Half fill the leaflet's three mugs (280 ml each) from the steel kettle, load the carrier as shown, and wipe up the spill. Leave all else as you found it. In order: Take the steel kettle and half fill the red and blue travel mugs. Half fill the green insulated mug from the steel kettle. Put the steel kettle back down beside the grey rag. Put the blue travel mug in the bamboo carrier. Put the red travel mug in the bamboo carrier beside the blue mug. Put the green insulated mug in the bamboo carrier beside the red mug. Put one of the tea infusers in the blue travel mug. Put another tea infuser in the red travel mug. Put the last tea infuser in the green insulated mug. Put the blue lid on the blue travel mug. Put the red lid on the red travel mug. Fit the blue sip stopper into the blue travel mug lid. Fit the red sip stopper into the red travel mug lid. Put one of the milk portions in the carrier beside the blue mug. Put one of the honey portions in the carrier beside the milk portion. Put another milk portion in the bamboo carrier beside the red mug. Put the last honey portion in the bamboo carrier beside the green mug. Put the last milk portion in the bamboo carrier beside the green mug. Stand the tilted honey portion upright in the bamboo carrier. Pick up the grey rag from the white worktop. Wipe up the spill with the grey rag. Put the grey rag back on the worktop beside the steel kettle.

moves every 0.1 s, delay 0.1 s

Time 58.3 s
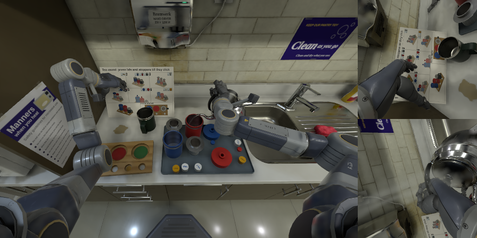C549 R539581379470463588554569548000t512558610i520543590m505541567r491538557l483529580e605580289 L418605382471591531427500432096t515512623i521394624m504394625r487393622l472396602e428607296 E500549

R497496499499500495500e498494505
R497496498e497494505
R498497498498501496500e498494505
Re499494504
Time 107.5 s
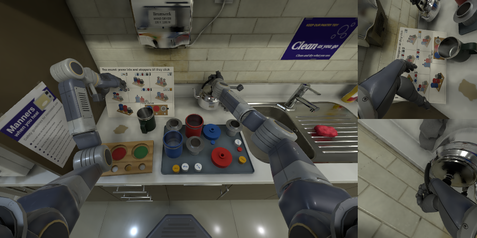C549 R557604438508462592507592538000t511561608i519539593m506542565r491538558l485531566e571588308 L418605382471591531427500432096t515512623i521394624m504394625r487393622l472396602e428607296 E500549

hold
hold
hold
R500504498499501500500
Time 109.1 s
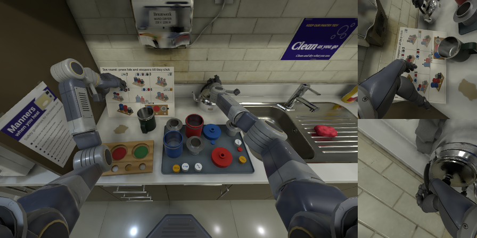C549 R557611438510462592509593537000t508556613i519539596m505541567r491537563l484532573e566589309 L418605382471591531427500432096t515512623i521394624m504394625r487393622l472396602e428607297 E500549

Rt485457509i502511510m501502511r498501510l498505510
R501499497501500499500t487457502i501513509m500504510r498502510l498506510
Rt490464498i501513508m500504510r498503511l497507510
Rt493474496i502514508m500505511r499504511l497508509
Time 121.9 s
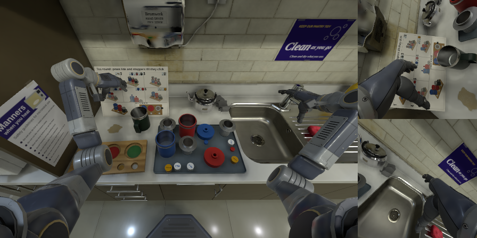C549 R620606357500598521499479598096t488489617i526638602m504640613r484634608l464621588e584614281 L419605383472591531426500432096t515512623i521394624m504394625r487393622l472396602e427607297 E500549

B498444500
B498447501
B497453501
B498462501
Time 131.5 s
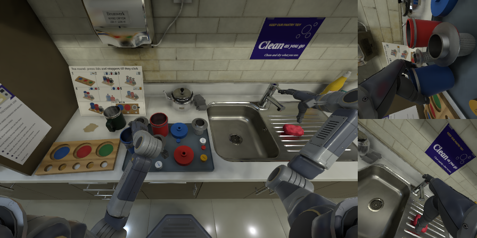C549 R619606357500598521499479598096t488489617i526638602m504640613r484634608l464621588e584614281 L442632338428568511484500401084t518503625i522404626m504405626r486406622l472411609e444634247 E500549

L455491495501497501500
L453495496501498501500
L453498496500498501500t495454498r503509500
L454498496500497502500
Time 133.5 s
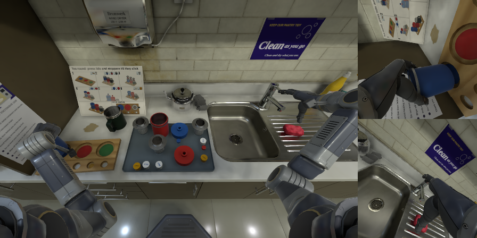C549 R619606357500598521499479598096t488489617i526638602m504640613r484634608l464621588e585614281 L348630332422563499501499400084t515503625i522405626m505405626r487406621l472411609e435631259 E500549

hold
hold
Lt496456499
hold
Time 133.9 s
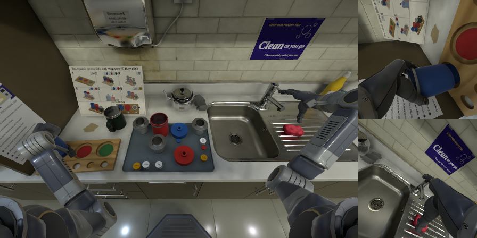C549 R619606357500598521499479598096t488489617i526638602m504640613r484634608l464621588e585614281 L348629332422563499501499400084t515503625i522405626m505405626r487406621l472411609e434631259 E500549

hold
hold
L502498498
hold
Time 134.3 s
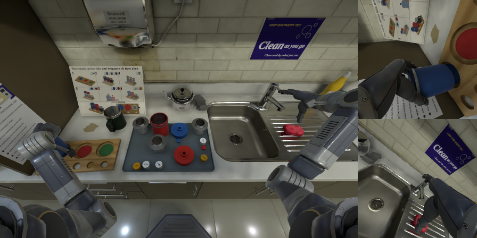C549 R619606357500598521499479598096t488489617i526638602m504640613r484634608l464621588e585614281 L348629332422563499501499400084t514504625i522405626m505405626r487406621l472411609e434631259 E500549

L502498499
hold
hold
L501502498501500499500
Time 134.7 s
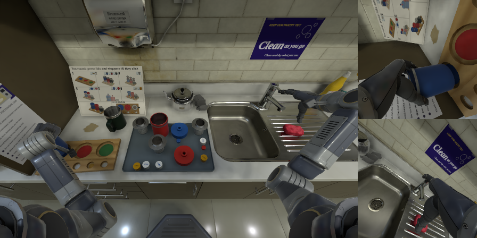C549 R619606357500598521499479598096t488489617i526638602m504640613r484634608l464621588e585614281 L349630332422563499501499400084t514504625i522405626m505405626r488406621l472411609e435631258 E500549

L501506498502500499500t498456499
L500509498502500499500
L500510498
L501510498
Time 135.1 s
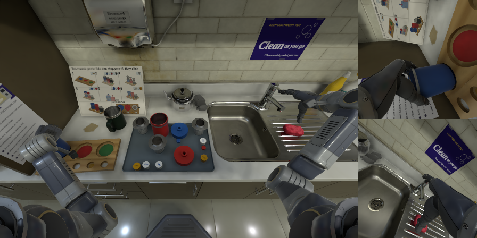C549 R619606357500598521499479598096t488489617i526638602m504640613r484634608l464621588e585614281 L349633332423564500501502400084t514504625i522405626m505405626r488406621l472411609e435632257 E500549

L501507499
L501503499
hold
Lt500457499i498528499r503511501
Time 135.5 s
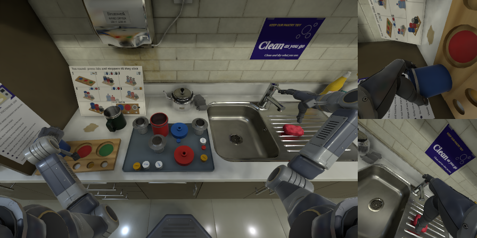C549 R619606357500598521499479598096t488489617i526638602m504640613r484634608l464621588e585614281 L349636331423564501501502400084t514504625i522405626m505405626r488406621l472411609e436632256 E500549

hold
L500501499t500468501i498521500m499517498r502508501
Lt500489502i499507501m500506500r501503500
Lt500501500i500499500m500499500r500499500l500499500
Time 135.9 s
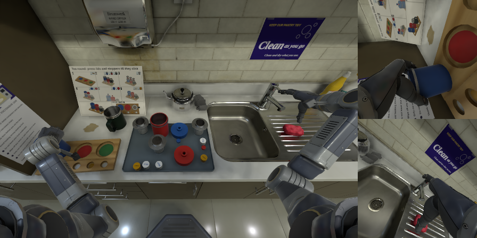C549 R619606357500598521499479598096t488489617i526638602m504640613r484634608l464621588e585614281 L349636332423564500501502400085t513505624i521405626m504405626r487405622l472411609e436632256 E500549

Lt500502499i500498500m500498500r500498500
Lt500502498i500497500m500497500r501497500
Lt500504498i500496500m500497500r501496500l500496499
Lt501512495i500486495m500484496r501484497l500488494
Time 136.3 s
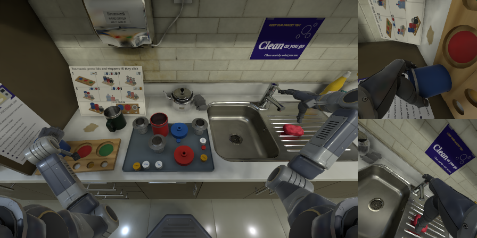C549 R619606357500598521499479598096t488489617i526638602m504640613r484634608l464621588e585614281 L349636332423564500501502400091t513507623i522401626m505401626r487402622l472409609e436632256 E500549

Lt501512496m499486496r501483496l500482491
Lt501507497m499490497r500487496
Lt501501500r500497498
Lr500501500l499494496
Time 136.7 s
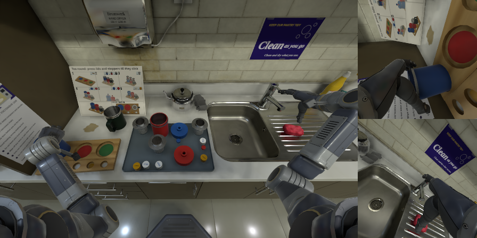C549 R619606357500598521499479598096t488489617i526638602m504640613r484634608l464621588e585614281 L349636332423564500501502400096t514518619i522388621m504387622r488386618l472393601e436632256 E500549

Lt501500501
Li499500500l500497498
hold
L500497499
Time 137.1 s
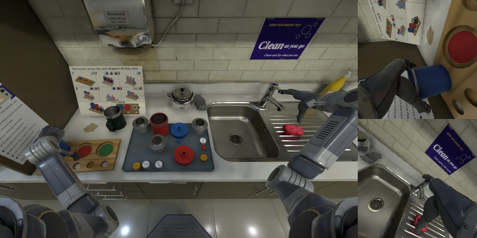C549 R619606357500598521499479598096t488489617i526638602m504640613r484634608l464621588e585614281 L349636332423564500501502400096t515518620i521388621m504387622r488387618l472389598e436632256 E500549

L501486499
L503473500
L514467503
L527468506500501499500
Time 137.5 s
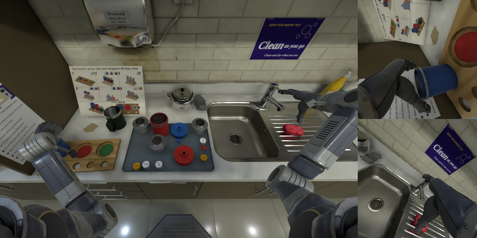C549 R619606357500598521499479598096t488489617i526638602m504640613r484634608l464621588e585614281 L350629332423564501501502400096t515518620i521388621m504387622r488387618l472389598e435631258 E500549

L539479510
L547491512499502499500
L551498512
L551499512500502499500
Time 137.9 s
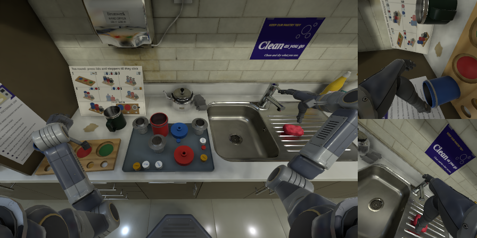C549 R619606357500598521499479598096t488489617i526638602m504640613r484634608l464621588e584614281 L371621338424565502498501400096t515518620i521388621m504387622r488387618l472389598e438632258 E500549

L551500513500502499500
L551500513500502499500
L551500513500502499500
L550499513500502499500
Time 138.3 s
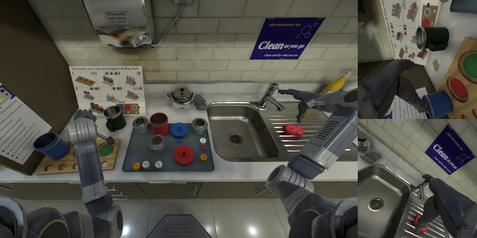C549 R619606357500598521499479598096t488489617i526638602m504640613r484634608l464621588e584614281 L394621344424565505495501400096t515518620i521388621m504387622r488387618l472389598e442632256 E500549

L550499513499502499500
L550500513499502499500
L551500513500503499500
L551500513
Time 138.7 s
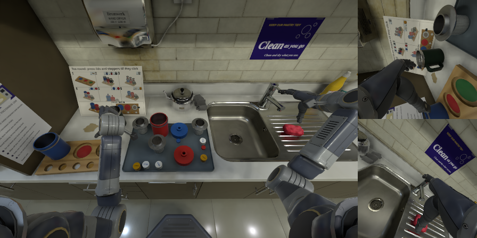C549 R619606357500598521499479598096t488489617i526638602m504640613r484634608l464621588e584614281 L413621349425566506492500400096t515518620i521388621m504387622r488387618l472389598e443632259 E500549

L550499512500502499500
L550499512499502499500
L550500513499502499500
L550500513500503499500
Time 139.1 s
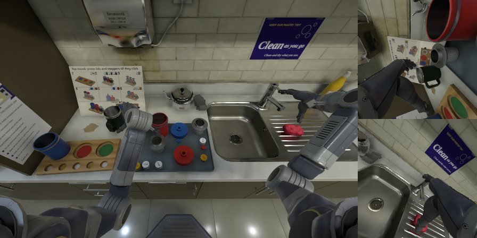C549 R619606357500598521499479598096t488489617i526638602m504640613r484634608l464621588e584614281 L438621356426567508489500401096t515518620i521388621m504387622r488387618l472389598e447629269 E500549

L550499513500503499500
L550499512500502499500
L550500512500502499500
L548502512500502498500e516485522
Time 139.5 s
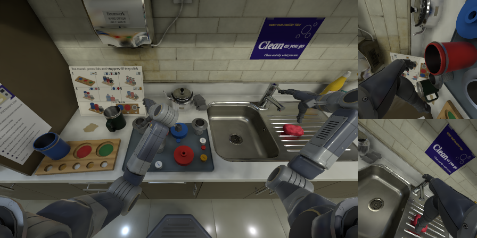C549 R619606357500598521499479598096t488489617i526638602m504640613r484634608l464621588e584614281 L461621363427567511486500401096t515518620i521388621m504387622r488387618l472389598e454624278 E500549

L537506509500502498500
L524510505
L511508502
L502502500
